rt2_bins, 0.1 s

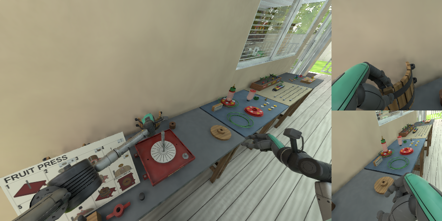R 398 -394 269, 59 48 -65, 64 -77 1, 19, tips 15 23 124, 15 71 126, 7 44 74, -10 40 66, -21 39 60. L 697 42 146, 51 -21 -84, -82 -42 -39, 6, tips 15 -37 124, 23 -59 126, 6 -57 125, -10 -41 57, -22 -41 52. Base. Camera 94 -6 675, 81 -5 -58, -6 -100 0

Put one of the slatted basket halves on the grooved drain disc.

0 128 128 128 128 128 128 205 128 128 128 128 128 128 128 128 128 128 128 128 128 128 128 123 127 143 128 128 128 255 128 128 128 128 128 128 128 128 128 128 128 128 128 128 128 128 128 128
